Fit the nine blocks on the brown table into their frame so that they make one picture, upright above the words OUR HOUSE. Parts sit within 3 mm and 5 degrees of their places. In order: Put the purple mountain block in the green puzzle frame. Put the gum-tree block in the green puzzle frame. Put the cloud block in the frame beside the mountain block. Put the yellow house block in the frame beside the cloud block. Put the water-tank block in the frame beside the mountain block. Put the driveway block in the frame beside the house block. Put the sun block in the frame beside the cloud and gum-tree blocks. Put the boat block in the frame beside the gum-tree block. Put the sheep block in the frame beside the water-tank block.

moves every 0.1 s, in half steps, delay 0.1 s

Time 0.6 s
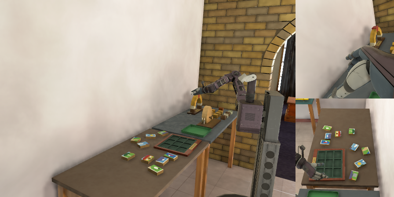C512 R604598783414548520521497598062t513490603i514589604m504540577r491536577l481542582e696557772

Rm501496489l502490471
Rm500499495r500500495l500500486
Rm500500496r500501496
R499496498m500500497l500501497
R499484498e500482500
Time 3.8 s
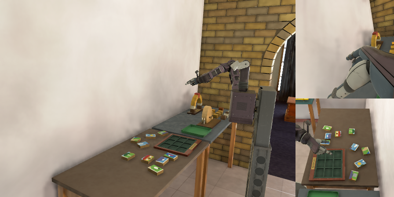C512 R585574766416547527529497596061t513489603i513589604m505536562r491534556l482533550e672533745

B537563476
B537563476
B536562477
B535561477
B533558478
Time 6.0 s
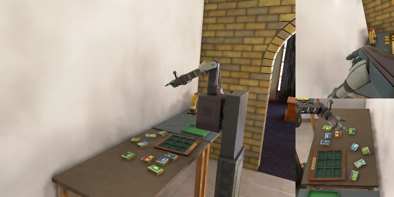C512 R544574740422548541545497589061t513489603i513589604m505536562r491534556l482533550e629533706

R515518506488504499500
R523526508482504499500
R528534510476504497500e528512504
R533544509469506498500e532512505
R536552506461506499500e536518506
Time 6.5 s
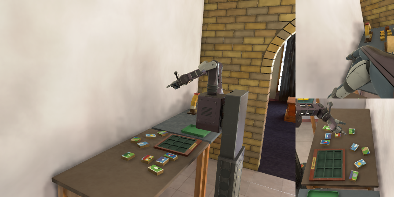C512 R549580742424554536548509587061t513489603i513589604m505536562r491534556l482533550e635536707

R538560498451506503500e545528511
R538564492446504508500e549536512
R532566482440502512500e550542514
R523564471435500517500e552548515
R511558460431498524500e550556516
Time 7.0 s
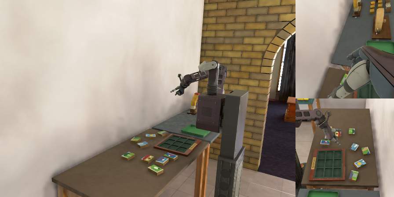C512 R557594740422561515549544575061t513489603i513589604m505536562r491534556l482533550e644543710

R500548450429496532500e547564517
R487536444426496541500e545572519
R474520445422496549500e538580519
R465504448422498555500e532588519
R456488456422502561500e521594521
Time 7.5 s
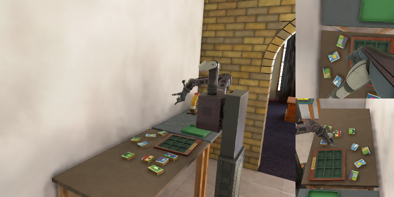C512 R555603726406526480521594526061t513489603i513589604m505536562r491534556l482533550e657564715

R449476467422506563500e511596522
R445470482422512561500
R442472498424516557500
R439478510423522551500
R435494515422524540500e455592520
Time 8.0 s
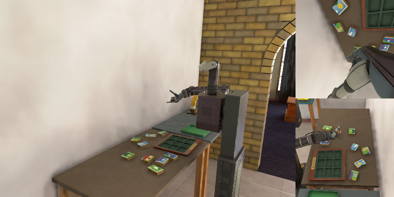C512 R542594722407463493468587463061t513489603i513589604m505536562r491534556l482533550e655589721

R427514515424524526500e443586519
R417534506426522512500e426576519
R410556489428518496500
R404572465435510482500
R404584435442502471500e400544509
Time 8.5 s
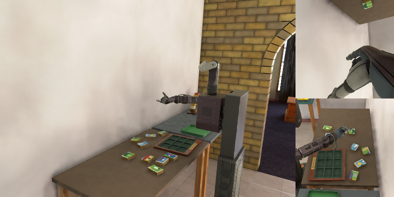C512 R525599726416458534447549430061t513489603i513589604m505536562r491534556l482533550e641604724

R406592407449492459500e393534505
R418598377458480449500e392524499
R433594354468470443500e388504498
R455588342477464442500e392494492
R478580336486458440500e393482489
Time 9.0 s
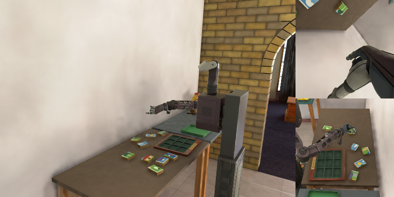C512 R503623702406505535469532410061t513489603i513589604m505536562r491534556l482533550e614612725

R503572337492452440500e399474484
R525564345498448441500e402470479
R545554357501446444500e411464477
R558544375505446447500e420460475
R567536394506448450500e423458470
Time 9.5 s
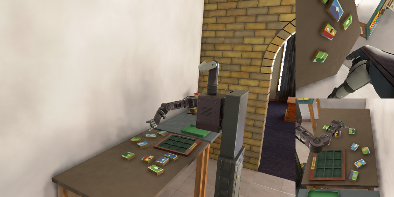C512 R504642661415553496523529407061t513489603i513589604m505536562r491534556l482533550e589606721

R571528410507450454500e430458468
R572520429506456458500e440458469
R570514445506460462500e449464469
R563508460506464464500e456466471
R554504470504470470500e464472473
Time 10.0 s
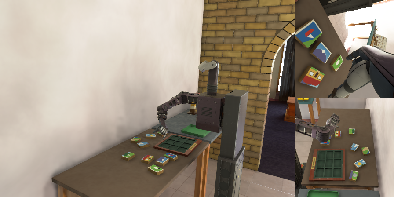C512 R523650639449581471567517428061t513489603i513589604m505536562r491534556l482533550e573596714

R548500476503476474500e471474477
R540500482504480478500e476476481
R532500488503484482500e482480484
R523498492502488486500e483482485
R514500496502492492500e488490492
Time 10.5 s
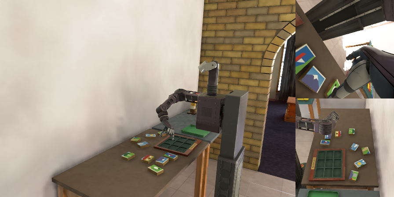C512 R536650634474590466583503444061t513489603i513589604m505536562r491534556l482533550e566589708

R507502498501496496500
hold
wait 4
R501502498
R501504498
hold
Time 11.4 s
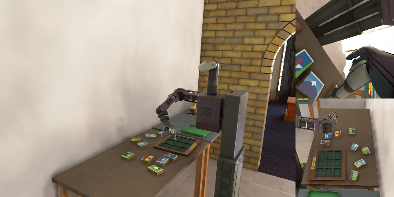C512 R538650633479591466585500447061t513489603i513589604m505536562r491534556l482533550e564588707

hold
hold
R497508495t500505501i500496501
R495518495
R492534492t500505501i500492501
R489548488t500506501i500493501
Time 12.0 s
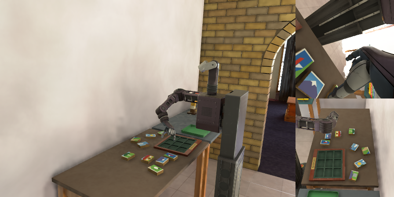C512 R537652633479591466585500447054t513494604i513585605m505536562r491534556l482533550e563591706

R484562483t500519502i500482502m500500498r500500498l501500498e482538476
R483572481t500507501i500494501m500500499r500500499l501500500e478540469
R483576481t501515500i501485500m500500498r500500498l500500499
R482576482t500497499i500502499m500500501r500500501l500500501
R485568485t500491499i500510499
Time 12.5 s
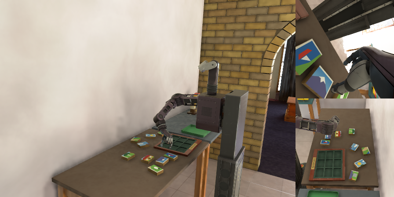C512 R533666629479591465585500447034t513507606i513570607m505537561r491534555l482533549e560599700

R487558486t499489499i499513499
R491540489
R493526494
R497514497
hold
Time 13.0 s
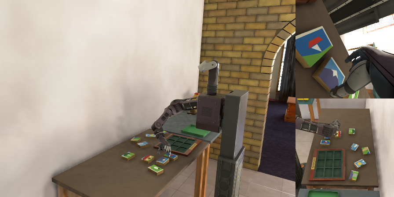C512 R530679626479591466585500447046t512499605i513579606m505536562r491534556l482533550e558609695

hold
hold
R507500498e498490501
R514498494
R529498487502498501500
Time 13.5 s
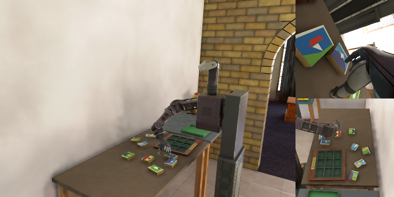C512 R531679626478591466585500447047t512499605i512580605m505536562r491534556l482533550e558608695

R538498482502496501500
R545500480
R545504480501496498500
R535506485
R524506488e497496497
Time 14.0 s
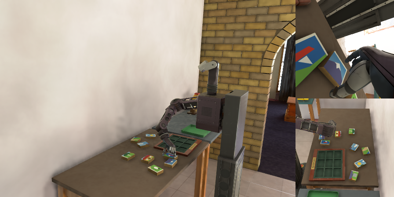C512 R541679622480592466586500449047t512499605i512580605m505537562r491534556l482533550e558608696

hold
hold
hold
R501506496
R502512494500498500500
